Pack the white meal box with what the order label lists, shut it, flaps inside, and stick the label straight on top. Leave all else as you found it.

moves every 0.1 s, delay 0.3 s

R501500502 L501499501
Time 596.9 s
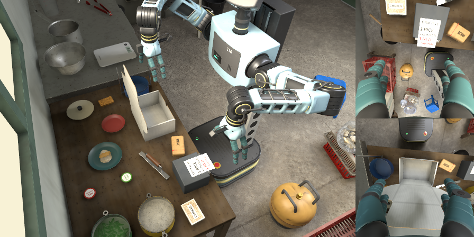C550 R474680466500600500549500413112t519434631i519566631m481566631r481434631e487641540 L543700386500600500451500587112t519566631i519434631m481434631r481566631e617658401

hold
L502500501500501501500
R500499501 L503501500501501502500e503503500
L505502499503503503500e506506500
L507504498504504504500e508509500
L508506498506506505500e511514499
L508508499507508507500e513519499
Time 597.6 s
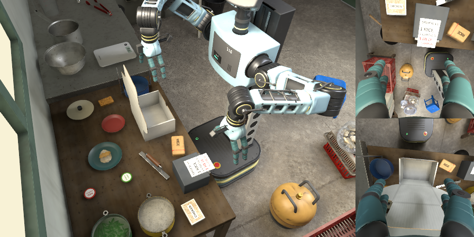C550 R474680466500600500548500413112t519434631i519566631m481566631r481434631e487641540 L544700386499600501452499588112t519566631i519434631m481434631r481566631e618659401

L505510501508511508500e511521498
L502513503508514510500e509525497
L497515507509517511500e506530495
L491515512509520513500e501533493
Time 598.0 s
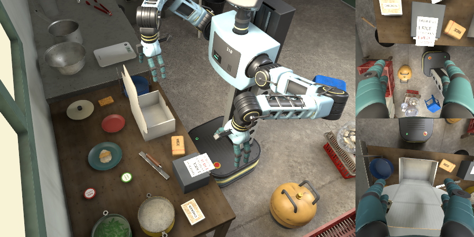C550 R474680466500600500549500413112t519434631i519566631m481566631r481434631e487641540 L546702385493599508458490590112t519566631i519434631m481434631r481566631e622663401

L484515517509524514500e496534491
L477513522508528515500e488533488
L470510527506532516500e480531487
Re500500498 L465507532504535516500e473527486
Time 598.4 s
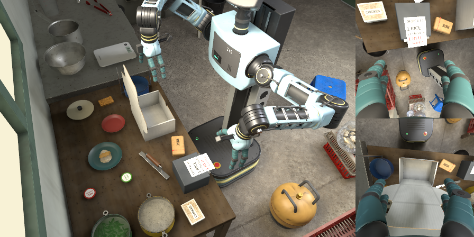C550 R474680466500600500549500413112t519434631i519566631m481566631r481434631e487642540 L545707386483596521478476595112t519566631i519434631m481434631r481566631e624673400

Re500500497 L462503536501537516500e467519487
Re500501497 L461497540498539515500e462510487
Re500501498 L463493542495540514500e459500488
Re500501499 L466490542493541512500e458491490
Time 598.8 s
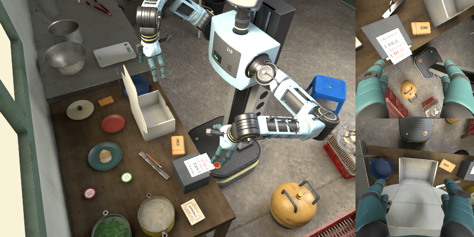C550 R474680466500600500548500413112t519434631i519566631m481566631r481434631e487641540 L535711395476590536518467593112t519566631i519434631m481434631r481566631e619684396

L470489540490540511500e459482494
L475488535488538509500e462473497
L480488530485536507500e467467500
L485488523484533505500e470462504
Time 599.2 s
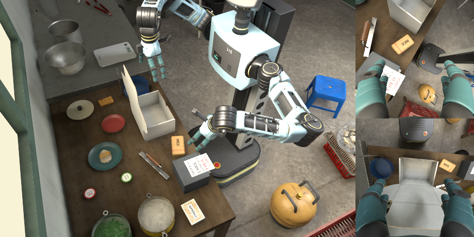C550 R474680466500600500548500413112t519434631i519566631m481566631r481434631e487641540 L522710409481588543564478574112t519566631i519434631m481434631r481566631e605685392

L490488516483529504500e476460507
L494488510483525502500e484461509
L497488504483522501500e488462511
L499488499484519500500e491463513
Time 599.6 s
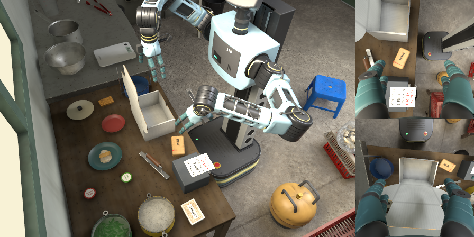C550 R474680466500600500548500413112t519434631i519566631m481566631r481434631e487641540 L514706420491593535591494540112t519566631i519434631m481434631r481566631e593675391

L501488495485515499500e495465514
L503489493487511499500e498470513
L504490493489509498500e499475512
L503492493491506499500e500481510
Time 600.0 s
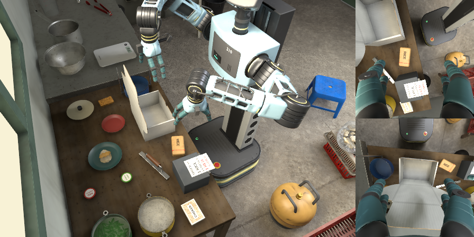C550 R474680466500600500548500413112t519434631i519566631m481566631r481434631e487641540 L513703421497598517599501513112t519566631i519434631m481434631r481566631e588662395

L502494495493504499500e499486508
L502496497e500492505
L501497500498501499500
L501498501
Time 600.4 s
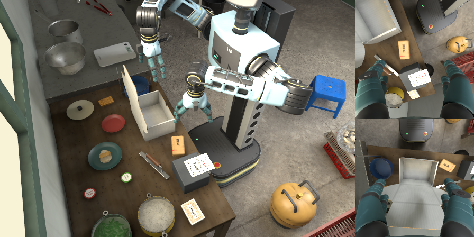C550 R474680466500600500548500413112t519434631i519566631m481566631r481434631e487641540 L514699418500600504600500500112t519566631i519434631m481434631r481566631e588652399

hold
hold
hold
hold
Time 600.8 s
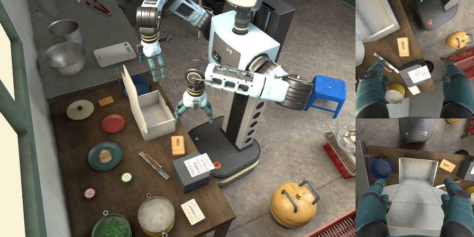C550 R474680466500600500549500413112t519434631i519566631m481566631r481434631e487642540 L514698417500600500600500499112t519566631i519434631m481434631r481566631e588650400

L501499502
L501499503
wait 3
L490500504t500498500i500503500m500503500r500498500
L478501507t500488500i500512500m500512500r500488500
L466510510500499501500t500488500i500512500m500512500r500488500
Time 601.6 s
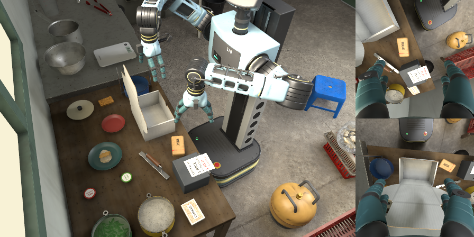C550 R474680466500600500548500413112t519434631i519566631m481566631r481434631e487642540 L514698417500600500600500499112t519566631i519434631m481434631r481566631e588650400

L462522511500498501500t500489500i500511500m500511500r500489500
L469538509500497501500t500496500i500503500m500503500r500496500e469504504
L481549506t500493500i500510501m500510501r500490501e477509500
L492556503499497501500t500496500i500504500m500504500r500496500e486513496
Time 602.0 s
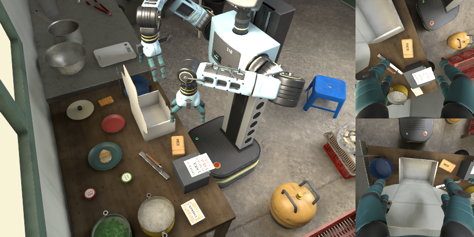C550 R474680466500600500548500413112t519434631i519566631m481566631r481434631e487642540 L506700419501600500600499499095t519555631i519444631m481444631r481556631e582649402

L498558502e490522491
L500558501500497501500t500495500i500506500m500506500r500494500e491527489
L500556501t500486500i500520500m500520500r500480500
L501547501500498501500t500497500i500504500m500504500r500496500
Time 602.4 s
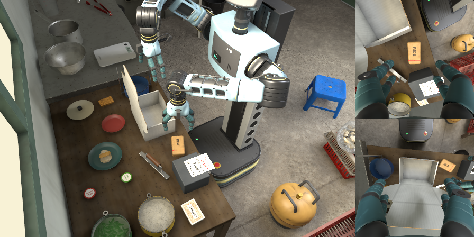C550 R474680466500600500548500413112t519434631i519566631m481566631r481434631e487641540 L499717421501600500600499502081t519549631i519451632m481451632r481549632e573651402

L501536501t500505500i500495499m500495499r500505499
L501520502e497512496
hold
hold
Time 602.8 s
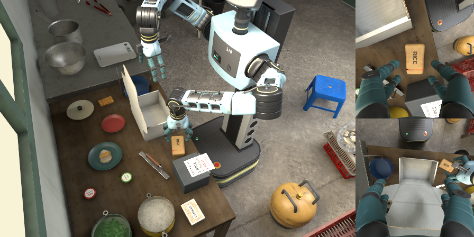C550 R473680466500600500548500413112t519434631i519566631m481566631r481434631e487641540 L499736421500600500600500505064t519541632i519461632m481461632r481539632e570659399

hold
hold
L501510501t500496500i500505500m500505500r500495500
L501520501
L501527501i500505500m500505500r500495500
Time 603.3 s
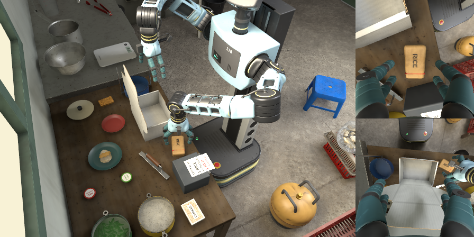C550 R474680466500600500548500413112t519434631i519566631m481566631r481434631e487641540 L499739421500600500600500505080t519548631i519452631m481452631r481548631e570662398

L500526501t500496500i500505500m500505500r500495500
L500522501t500496500i500505500m500505500r500495500e494515498
L500517501t500496500i500505500m500505500r500495500e497515497
L501510501t500496500i500505500m500505500r500495500
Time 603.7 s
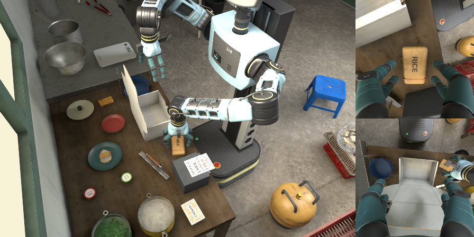C550 R474680466500600500548500413112t519434631i519566631m481566631r481434631e487641540 L499746421500600500600500505072t519544631i519457631m481457631r481543631e568665398

Lt500496500i500505500m500505500r500495500
Lt500496500i500505500m500505500r500495500
Lt500495500i500505500m500505500r500495500
Lt500495500i500505500m500505500r500495500
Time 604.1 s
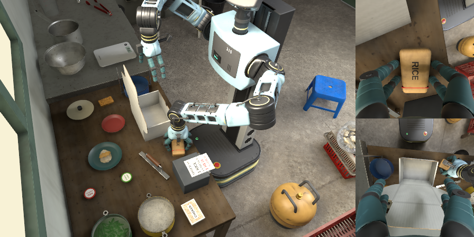C550 R474680466500600500548500413112t519434631i519566631m481566631r481434631e487641540 L499752421500600500600500505061t519540631i519462631m481462631r481538631e567669397

Lt500495500i500501500m500501500r500501500
Lt500498500i500503500m500503500r500497500
Lt500495499i500509499m500509499r500491499
Lt500494498i500512498m500512498r500488498
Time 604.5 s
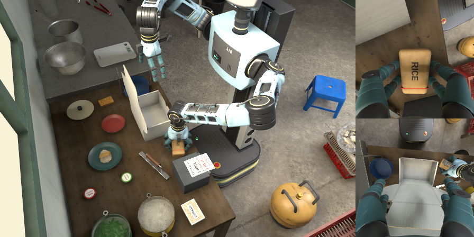C550 R474680466500600500548500413112t519434631i519566631m481566631r481434631e487641540 L499752421500600500600500505054t519535632i519466631m481466631r481535631e567669397

hold
Lt500494499
R501499504 L500497501
R500497515 L500491501
R500495530 L500482501500499500500
R499491548 L501468501500498500500
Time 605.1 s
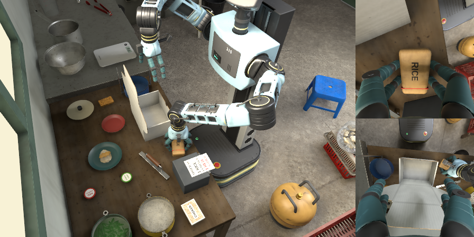C550 R474680466500600500548500413112t519434631i519566631m481566631r481434631e487641540 L499752421500600500600500505052t519534631i519467631m481467631r481534631e567669397

R498489560 L500456502500496500500
R498488567 L498447505500494500500
R498488567 L493444510500492500500e497478509
R499489558 L485450521500491500500
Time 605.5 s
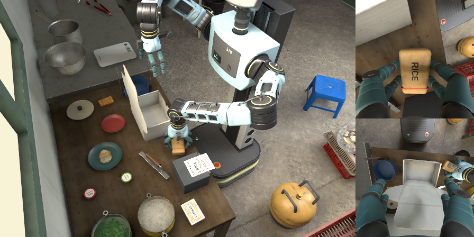C550 R473679474500600500549500413112t519434631i519566631m481566631r481434631e485640549 L499747421500600500600500506052t519534631i519467631m481467631r481534631e568668397

R499492545 L475461533500490500500
R499495527 L468477542500490500500
R499498513 L463489546500489500500e455491530
R500499504 L462496548500490500500e453495534
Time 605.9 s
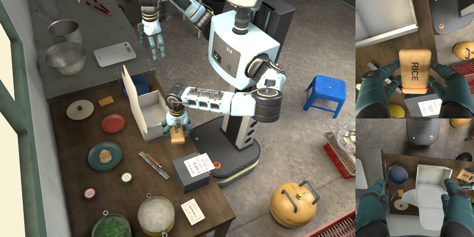C550 R473675496499600499549500413112t519434631i519566631m481566631r481434631e484640569 L497729424499600500599501515052t519534631i519467631m481467631r481534631e569661399

R501500501500500500500 L462499549500490500500e454498538
R502499501 L462500550500491501500e456502540
L464500548500491501500e460505541
L469500541500493501500e468506536
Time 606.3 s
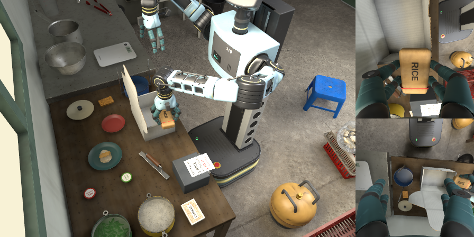C550 R472674503500600500549500413112t519434631i519566631m481566631r481434631e484641575 L485723439500600500596500527052t519534631i519467631m481467631r481534631e555657409

L477500531500495501500
L486500518
hold
hold
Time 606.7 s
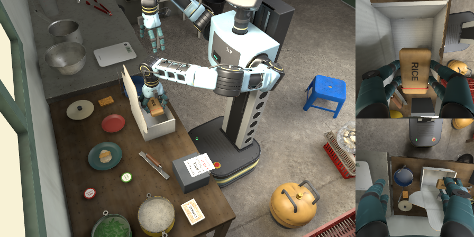C550 R472674503500600500549500413112t519434631i519566631m481566631r481434631e484641575 L472723455501600499593500537052t519534631i519467631m481467631r481534631e541658423

hold
hold
hold
hold
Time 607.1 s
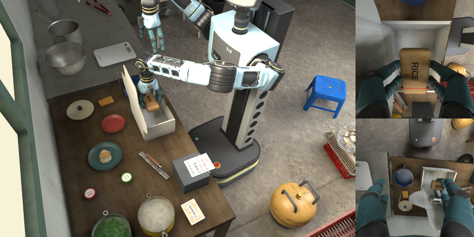C550 R472674503500600500549500413112t519434631i519566631m481566631r481434631e484641575 L468723460500600499592500539052t519534631i519467631m481467631r481534631e537659427

R502499500 L502499499
L502499498
hold
R502499500
hold
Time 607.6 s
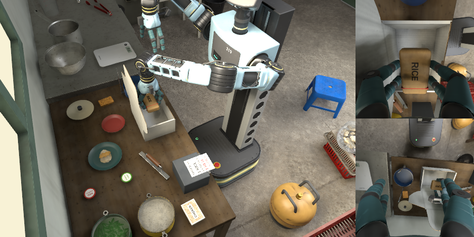C550 R472674503500600500548500413112t519434631i519566631m481566631r481434631e484641575 L469723460500600500592500539052t519534631i519467631m481467631r481534631e537659427

hold
L501511500
L501525500
L501539500
L501545500e493519499
L501546500e493520500
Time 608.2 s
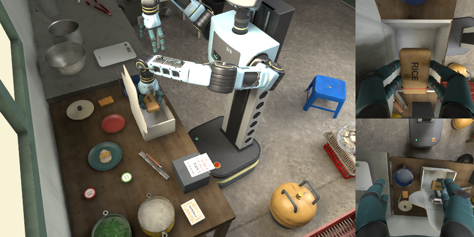C550 R472673503500600500549500413112t519434631i519566631m481566631r481434631e484641575 L469724459500600500592500539052t519534631i519467631m481467631r481534631e538659427

L502543500e493519501
L502534500e495515501
L502525499
L501517500
